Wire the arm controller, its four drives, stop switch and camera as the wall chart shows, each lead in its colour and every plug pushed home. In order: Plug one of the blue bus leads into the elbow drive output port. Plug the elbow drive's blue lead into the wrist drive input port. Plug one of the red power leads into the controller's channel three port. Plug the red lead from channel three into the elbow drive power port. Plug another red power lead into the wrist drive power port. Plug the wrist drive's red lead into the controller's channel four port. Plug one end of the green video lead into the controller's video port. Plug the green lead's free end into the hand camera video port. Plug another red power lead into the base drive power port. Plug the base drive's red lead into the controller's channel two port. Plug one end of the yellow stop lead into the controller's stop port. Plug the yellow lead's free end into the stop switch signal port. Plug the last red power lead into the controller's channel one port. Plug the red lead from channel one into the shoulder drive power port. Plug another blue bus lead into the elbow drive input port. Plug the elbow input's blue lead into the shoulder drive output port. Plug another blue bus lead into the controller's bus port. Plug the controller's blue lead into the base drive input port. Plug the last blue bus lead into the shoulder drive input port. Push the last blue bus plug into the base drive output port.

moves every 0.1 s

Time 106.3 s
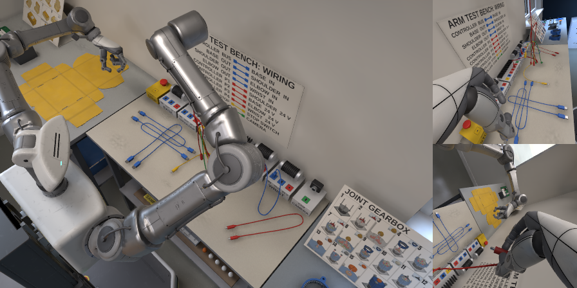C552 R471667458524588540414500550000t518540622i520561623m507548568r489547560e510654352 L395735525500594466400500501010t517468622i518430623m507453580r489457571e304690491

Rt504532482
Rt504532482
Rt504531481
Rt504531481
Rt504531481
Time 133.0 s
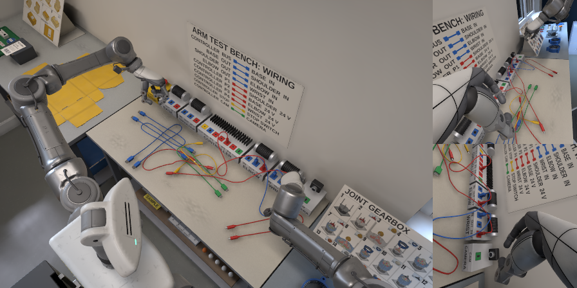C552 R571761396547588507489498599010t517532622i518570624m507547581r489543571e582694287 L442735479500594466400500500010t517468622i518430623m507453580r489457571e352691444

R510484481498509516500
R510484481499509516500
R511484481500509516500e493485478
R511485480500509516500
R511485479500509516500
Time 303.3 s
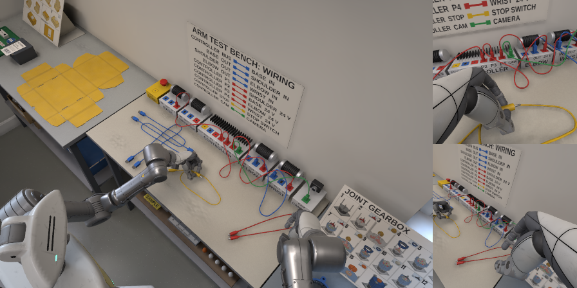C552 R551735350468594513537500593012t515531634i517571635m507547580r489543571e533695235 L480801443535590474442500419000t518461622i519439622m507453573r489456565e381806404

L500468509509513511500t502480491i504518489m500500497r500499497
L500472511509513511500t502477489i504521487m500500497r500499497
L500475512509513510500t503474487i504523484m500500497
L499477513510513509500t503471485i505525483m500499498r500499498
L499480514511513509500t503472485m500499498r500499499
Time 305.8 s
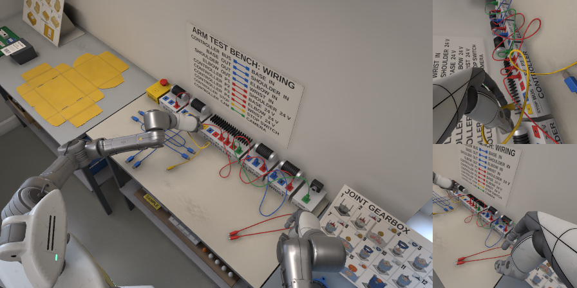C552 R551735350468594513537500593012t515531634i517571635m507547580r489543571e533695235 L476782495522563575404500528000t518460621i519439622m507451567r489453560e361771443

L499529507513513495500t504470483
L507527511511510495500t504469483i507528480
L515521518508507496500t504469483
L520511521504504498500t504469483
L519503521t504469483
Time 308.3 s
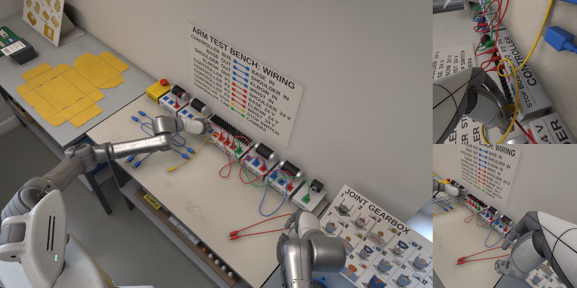C552 R551735350468594513537500593012t515531634i517571635m507547580r489543571e533695235 L487796509540545580410502544000t518460622i519439623m507451567r489453560e367774441

Lt503474487i505524485
Lt504470484i506527481
L499504500t504467481i507529478
L499507501t505467481
L499509501t505467481
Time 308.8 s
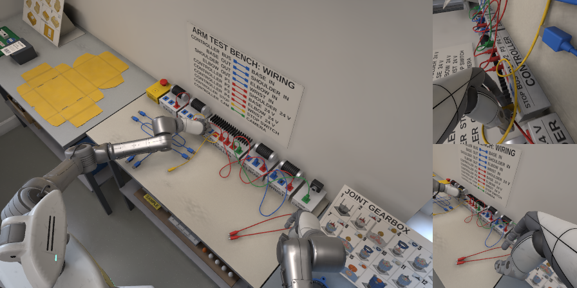C552 R551735350468594513537500593012t515531634i517571635m507547580r489543571e533695235 L487797509540545580410502544000t518460622i519440623m507451567r489453560e367774441

L499508500t504467481
L499510500t504467482
L499511501t504467482
Lt504467482
L499510500t504467482
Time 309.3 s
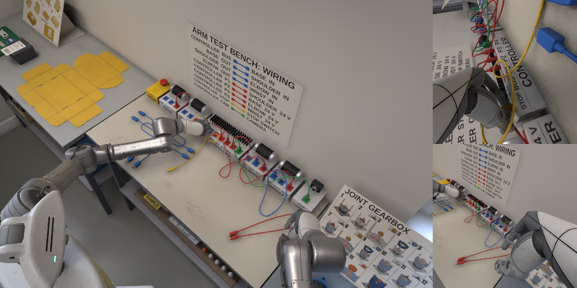C552 R551735350468594513537500593012t515531634i517571635m507547580r489543571e533695235 L487799509540544580410502544000t518460622i519440623m507451567r489453560e368775441

Lt504467482i507529479
Lt504467482
Lt504467482
Lt504467482
Lt504467482
Rt499496501i499506502 Lt504467482
Rt497484503i498520503 Lt504467482
Rt495470501i499532501 Lt504467482
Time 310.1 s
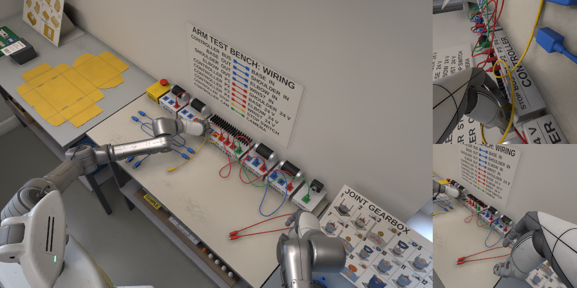C552 R551735350468594513537500593030t513520636i515585638m507547580r489543571e533695235 L487799509540544580410502544000t518460622i519440623m507451567r489453560e368775441

Rt495467498i501532497 Lt504467482
Rt496476496i501520496 Lt504467482
Lt504467482
Lt504467482
Lt504467482
Rt501504501i500498501 Lt504467482
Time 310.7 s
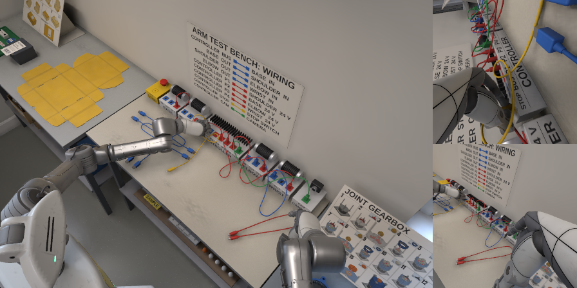C552 R551735350468594513537500593073t509490633i516612634m507547580r489543571e533695235 L487799509540544580410502544000t518460622i519440623m507451567r489453560e368775441

Rt501508501i500494501 L499503500t503476488i505521486m500501503r500501503
Rt502510501i500491501 L498500500500500500500t500493496i501505496m500501506r500503507
Rt502510500i500491500 L498499500t499506500i499493501m500502510r500501508
Rt502510499i500491500 L498498499t499508500i499491501m500501505r500501506
Rt502510496i500491497 L498496499t499508501i499491502m500500502r500501505
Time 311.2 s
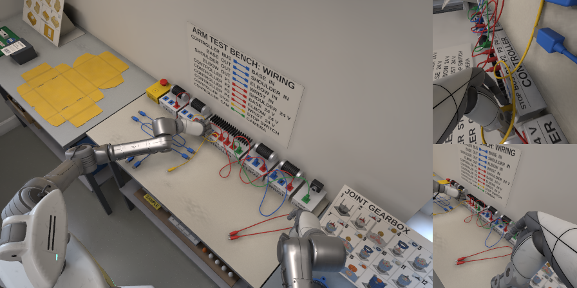C552 R551735351468594513537500593052t511505634i516599636m507547580r489543571e533695235 L487799509540544580410502544005t517465622i519434623m507453576r489456568e367775441

Rt502510493i500490494 L498494498t499504501i499496501m499500502
Rt503510490i500490491 L496491494t500500501m499500505
Rt502509492i500491491 L493488489t500499500i500501500m500500504
Rt502509496i501491495 L490482484
Rt501507499i501491498 L488475482499500500500
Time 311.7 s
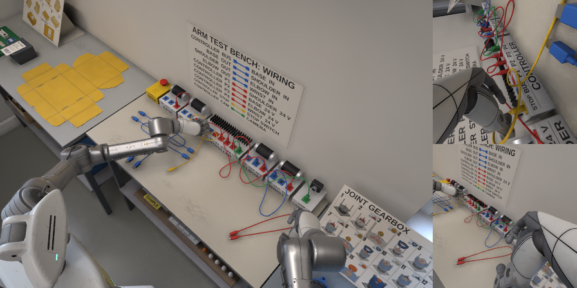C552 R551735350468594513537500593025t515522623i517580624m507547580r489543571e533695235 L484792503540544580410502544010t517468622i518430624m507453580r489457571e363775441

Ri501490500 L484468481495499502500e485489506
Rt500503500i500494500 L481461482490497504500
Rt501503500i501495500 L476462484486496506500
Rt501504500 L471466486484495507500
Rt501505500 L469471488483495507500
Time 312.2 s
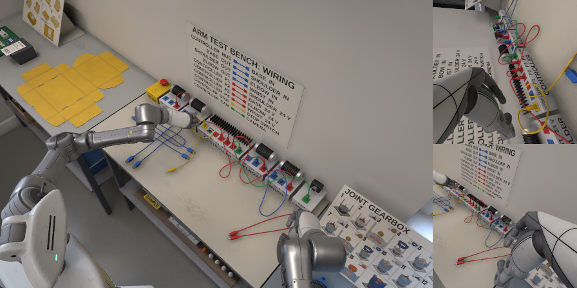C552 R551735350468594513537500593015t516527623i518571624m507547580r489543571e533695235 L473775495531561573407502538010t517468622i518430624m507453580r489457571e353763446

Rt500502499i500497499 L470474489482495507500
Rt500506498i500493497m500500498r500500498 L471476490482495507500
Rt500502500i499500500m500501500r500500501 L472477491482495506500
Ri500502501m500500501r500500501 L472479492481494506500
Rr500500501 L473479492481494506500
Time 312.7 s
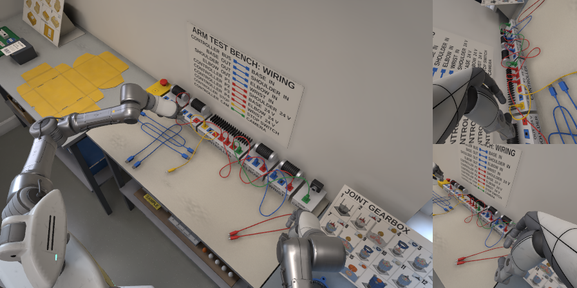C552 R551735350468594513537500593009t517532622i518569624m507547580r489543572e533695235 L456764489516584551404502528010t517468622i518430624m507453580r489457571e344746451

Ri500501500 L473480492481495505500
L473480492481495505500
L472481492481495505500
L472481493481495504500
L471481493481495503500
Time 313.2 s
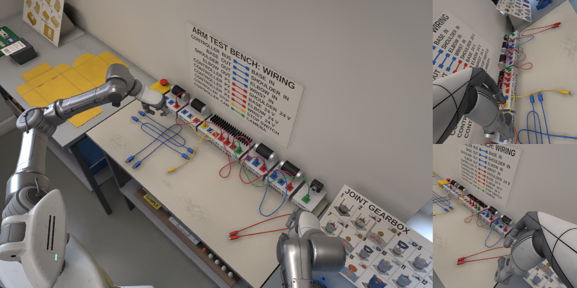C552 R551735350468594513537500593010t517532622i518570624m507547580r489543572e533695235 L441755483505598521402501518010t517468622i518430624m507453580r489457571e337735452

L470481492481495503500
L469481492481494503500
L468480492481494503500
L466479491481495502500
L464479490481495501500
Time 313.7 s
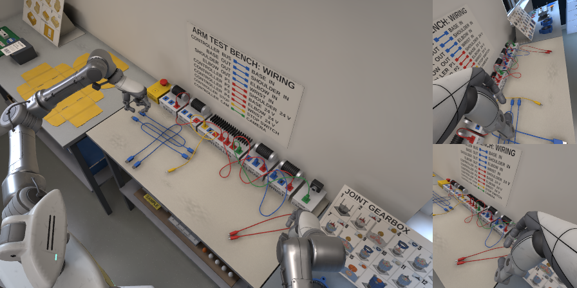C552 R551735351468594513537500593010t517532622i518570624m507547580r489543572e533695235 L422744477500599483400501507010t517468622i518430624m507453580r489457571e328726449

L464480490483495501500
L466481491486496501500
L472483492490498501500
L479487493
L488493495498500501500
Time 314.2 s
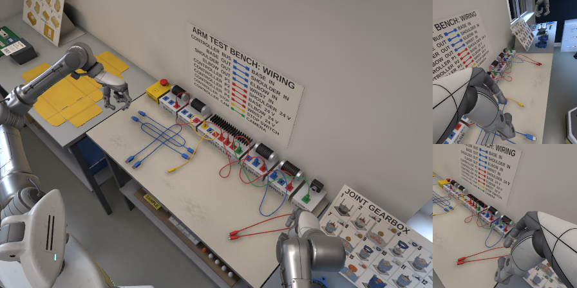C552 R550735351468594513537500593010t517532622i518570624m507547580r489543572e533695235 L407735472500594467400500502010t517468622i518430624m507453580r489457571e317719444

hold
L499499499499500500500
hold
hold
B502505500
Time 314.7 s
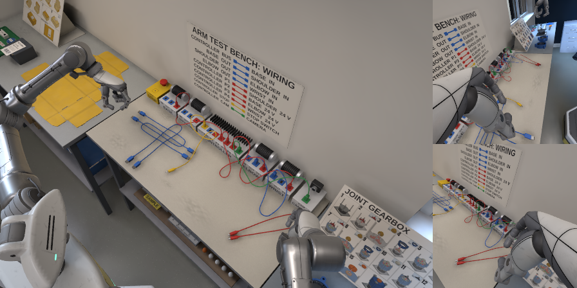C552 R550735351468594513537500593010t517532622i518570624m507547580r489543572e533695235 L407735472500594466400500502010t517468622i518430624m507453580r489457571e317719443

B504513500
B508523500
B511532500
B514541500
B516547500
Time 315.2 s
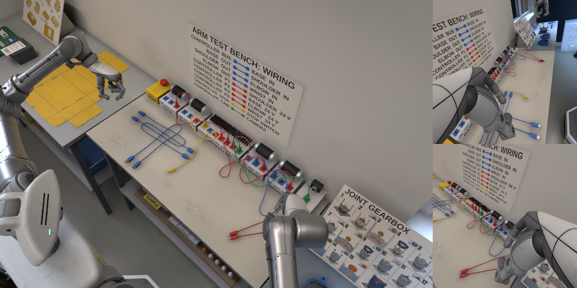C552 R542735366468594513537500593010t517532622i518570624m507547580r489543572e526695249 L399735488499594466400500502010t517468622i518430624m507453580r489457571e310719457

B518553500
L499499499 B520558500
B521561500
B521563501
B521563501
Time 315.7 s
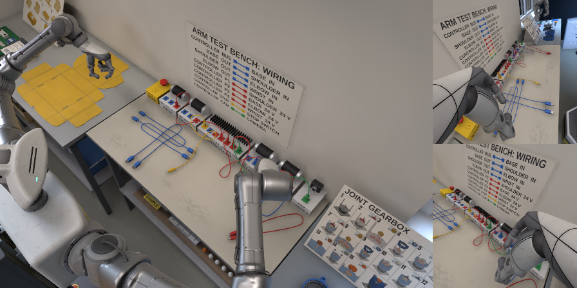C552 R528735394468594513537500593010t517532622i518570624m507547580r489543572e510695279 L384735515500594466400500502010t517468622i518430624m507453580r489457571e294719487

B521562500
B520559500
B519555500
B517550500
B514542500
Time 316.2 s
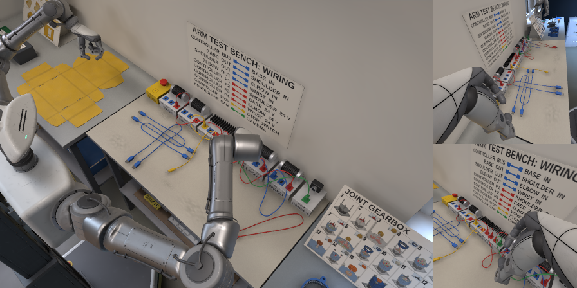C552 R512735424468594513537500593010t517532622i518570624m507547580r489543572e495695308 L368735545500594465400500502010t517468622i518430624m507453580r489457571e278719516

B512534501
B509526501
B506517500
hold
hold
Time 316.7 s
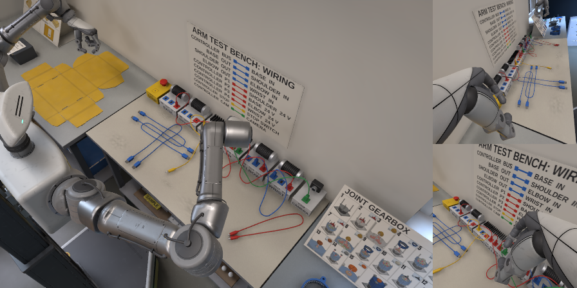C552 R505735436468594512537500593010t517532622i518570624m507547580r489543572e489695320 L362735557500594465400500501010t517468622i518430624m507453580r489457571e272719527

hold
hold
hold
hold
hold
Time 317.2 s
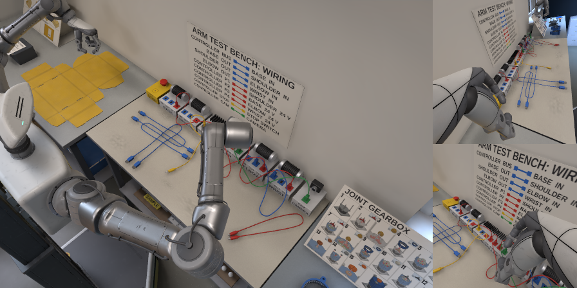C552 R506735435468594513537500593010t517532622i518570624m507547580r489543572e489695320 L362735556500594465400500501010t517468622i518430624m507453580r489457571e272719527

hold
hold
R499500499
R497505504499497500500
R492515511498493501500
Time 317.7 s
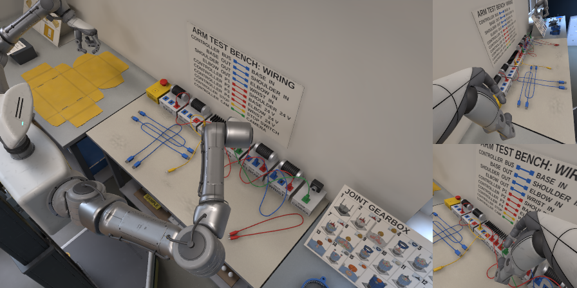C552 R505736436468594512535500594010t517532622i518570624m507547580r489543572e490695321 L362735556500594466400500501010t517468622i518430624m507453580r489457571e272719527

R486526518497488501500
R480536524496483502500e521526535
R473543529496479503500e523535543
R466549530497476504500e521542547
R460550530499475505500e517545550
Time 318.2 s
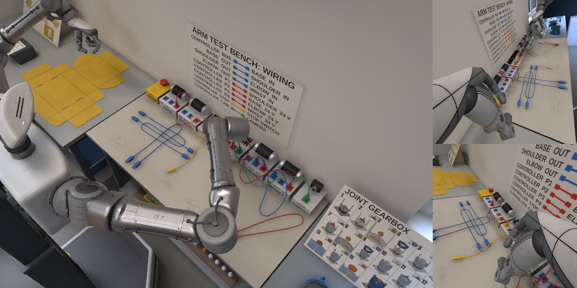C552 R493757449463592493501508600010t517532622i518570624m507547580r489543572e500711340 L362735556500594466400500501010t517468622i518430624m507453580r489457571e272719527

R456549528500475506500e511549548 Le502501501
R455544524502477506500e505550545
R457539519503479506500e501544539
R461531514503483506500e498538533
R471521510503488505500e496530525
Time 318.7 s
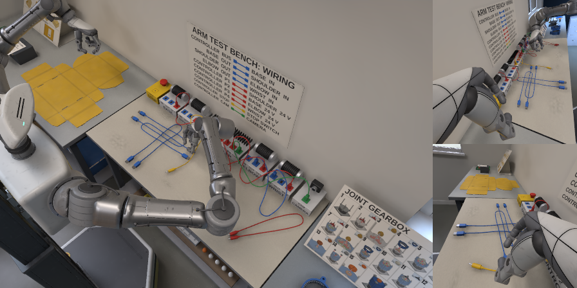C552 R468781462458588478457502590010t517532622i518570624m507547580r489543572e503735362 L362735556500594465400500501010t517468622i518430624m507453580r489457571e272719527

R482512505502492503500e496519516
R492505501
hold
hold
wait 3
R501500498
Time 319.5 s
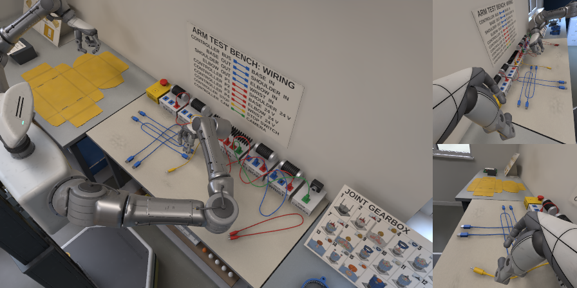C552 R465783463457587477453500588010t517532622i518570624m507547580r489543572e502740366 L362735556500594465400500501010t517468622i518430624m507453580r489457571e272719527

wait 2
R500499499
hold
R498502498
R494509495
R490516492500500501500
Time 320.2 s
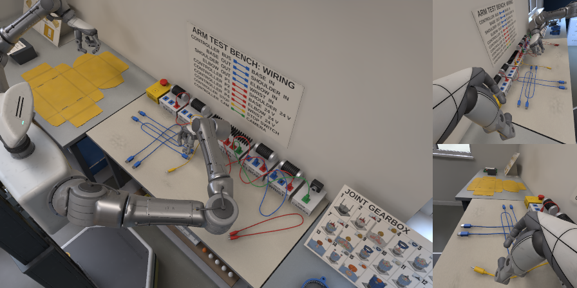C552 R464785462457587477453501588010t517532622i518570624m507547580r489543572e502741365 L362735556500594465400500501010t517468622i518430624m507453580r489457571e272719527

R487521490
R485526489
R483532489
R483534489
R486532490
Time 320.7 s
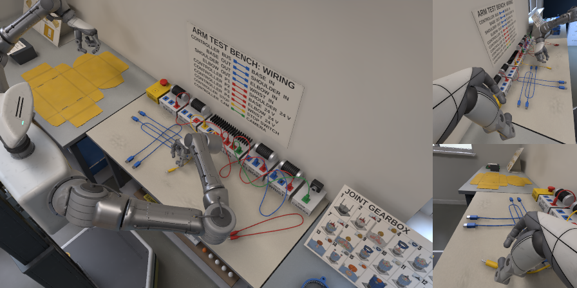C552 R456799458457587477453500588010t517532622i518570624m507547580r489543572e499749361 L362735556500594465400500501010t517468622i518430624m507453580r489457571e272719527

R489528491e496513496
R492524494e497510498
R495520496
R497514497
R499509498
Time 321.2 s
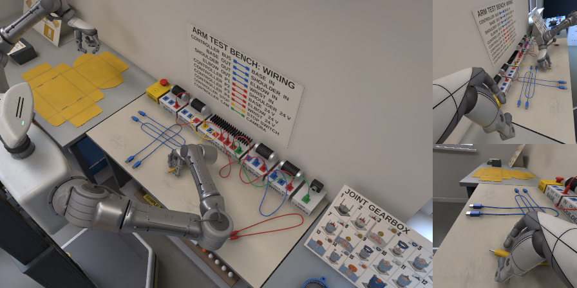C552 R452814455456587477453500588010t517532622i518570624m507547580r489543572e497755360 L362735556500594465400500501010t517468622i518430624m507453580r489457571e272719527

hold
hold
hold
Rt500502500i500498500
Rt500504500i500495500
hold
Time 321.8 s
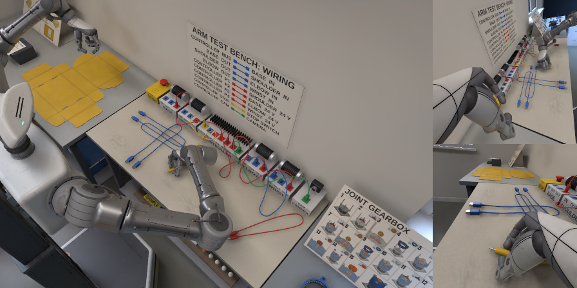C552 R452815455457587477453500588007t517534622i518568623m507547580r489543572e497756360 L362735556500594465400500501010t517468622i518430624m507453580r489457571e272719527

Rt501504500i501495500
Rt501504500i501495500
Rt501504500
Rt500501500i499500500
R500499499t501512496i502488494m500500498r500500498
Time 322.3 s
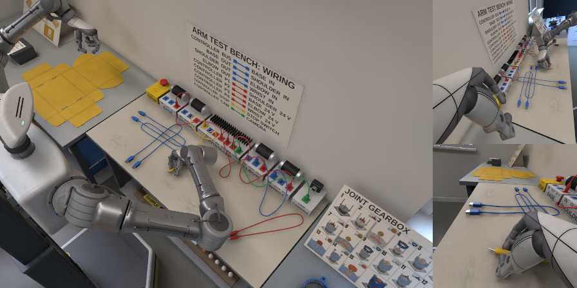C552 R452815455457587477453500588001t518538622i519563624m507547580r489543572e497756360 L362735556500594465400500501010t517468622i518430624m507453580r489457571e272719527

R499493499t503524489i505477486m500500496r500500497
R499485500t503527486i506474482r500500497
R499476501500500499500t502521490i504480487m500500497r500500497
R498469504501500498500t501516494i503485492m500500497r500500497
R495462510503498495500t501515494i503487493m500500497r500500497
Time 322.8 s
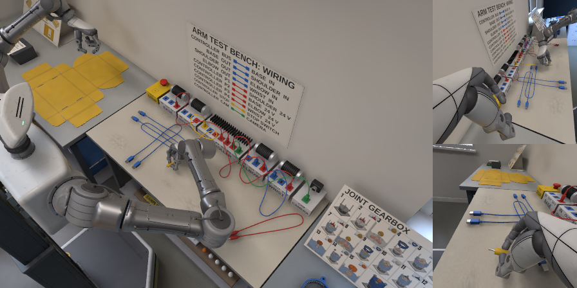C552 R451803457459588478453500588000t518539622i520561623m507547574r489544566e499751360 L362735556500594465400500501010t517468622i518430624m507453580r489457571e272719527

R492458517505496491500t501514494i502487493m500500497r500500497
R489459525507495488500t501513494i500488493m500500497r500501497
R486462532509494487500t501513494m500500497r500501497
R485468536510494486500t501513495m500500497r500501497
R484474537510494485500t501515494i503486493m500501497r500501498
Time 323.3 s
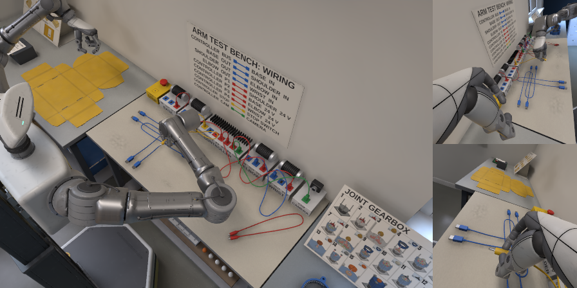C552 R446785472481597487445500583000t518539621i519561623m507547570r489545562e501741376 L362735556500594465400500501010t517468622i518430624m507453580r489457571e272719527

R484480538511494486500t501515494
R484485538511494486500t502518492i504483490m500502499r500502499
R484489537512495486500t502522490i502480488e490496538
R484491536513495486500t503525488i505478485e489497535
R485493536513494486500t503527486i505476483
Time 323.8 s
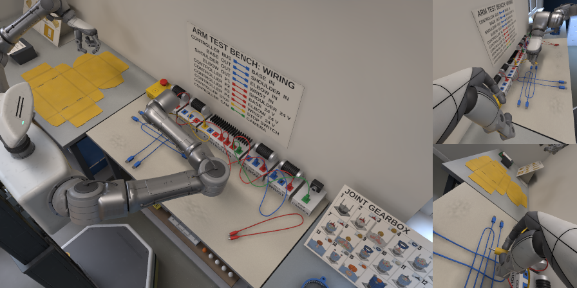C552 R439777494508599506436500577000t518540621i519561623m507549568r489547560e496738398 L362735556500594465400500501010t517468622i518430624m507453580r489457571e272719527

R485495536513494487500t504530484i506473481
R485498536513494487500t504530484
R486499535513494487500t504531483i506472480
R486500536514494487500t504531483
R486501537515494488500t504531483
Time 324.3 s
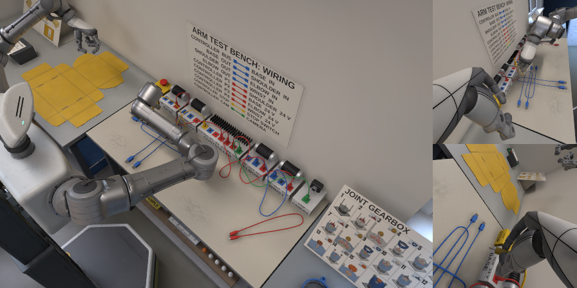C552 R431775518532589533427500568000t518540621i519561622m507549568r489547560e488740415 L362735556500594466400500501010t517468622i518430624m507453580r489457571e272719527

R486502537515494488500t504531483
R487503538515494488500t504531483
R487505540515494489500t504531483
R488508542515494489500t504531483
R489511544515493489500t504531483i506472481
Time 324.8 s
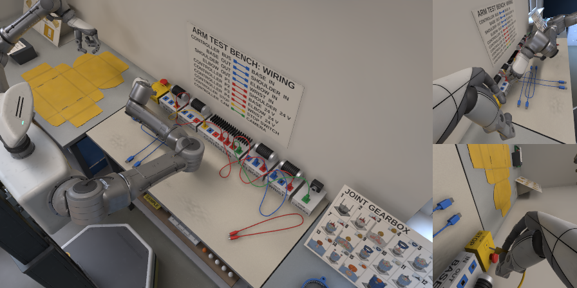C552 R424777543544568558420500560000t518540622i519561622m507549568r489547560e475747428 L362735556500594466400500501010t517468622i518430624m507453580r489457571e272719527

R490514545515493490500t504531483
R493518543514495491500t504531483
R496521537512496493500t503530483i506472480
R499523529509496495500t503530483
R503523520506497497500t503530483
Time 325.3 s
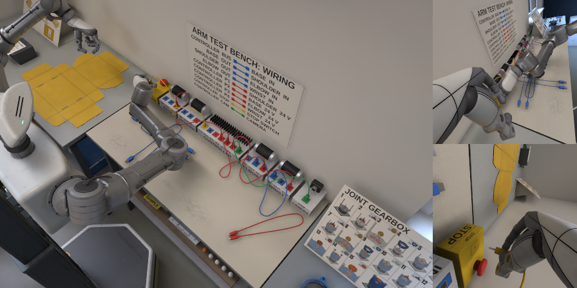C552 R421787565546549574415500553000t518540622i519561623m507549568r489547560e459759436 L362735556500594466400500501010t517468622i518430624m507453580r489457571e272719527

R505520512504499499500t504530483
R505515506t504530483
R504509502t504531483
Rt503526486i505476484m500500499
Rt502521490i504480489m500500498r500501498
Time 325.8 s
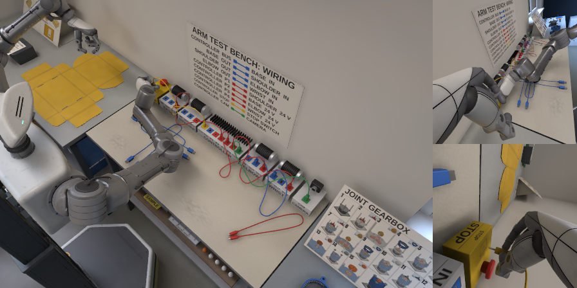C552 R423792568546547575415499552000t518540622i519561623m507549567r489547560e454764437 L362735556500594465400500501010t517468622i518430624m507453580r489457571e272719527

Rt501516493i502485493
Rt501514494i502487494r500500499
Rt501514494m500500501r500500501
Rt501514494i503486493
Rt501514494r500499501
